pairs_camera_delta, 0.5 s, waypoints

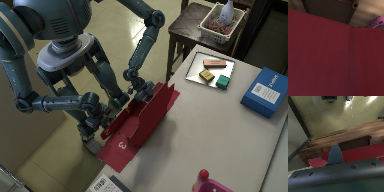R -184 142 1105, 13 57 81, 56 -72 42, 0. L 66 50 1186, 62 72 29, 57 -68 46, 2. Base. Camera 1734, -4 -58 -81

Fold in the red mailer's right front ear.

R: position x=+56 y=+50 z=-17 rotation rx=+2.2 ry=+2.9 rz=-2.7 grip=+1 | L: position x=+3 y=+7 z=+12 rotation rx=+0.6 ry=-0.8 rz=+0.4 grip=-2 | base forward=+0 left=+0 turn_left=+0.0
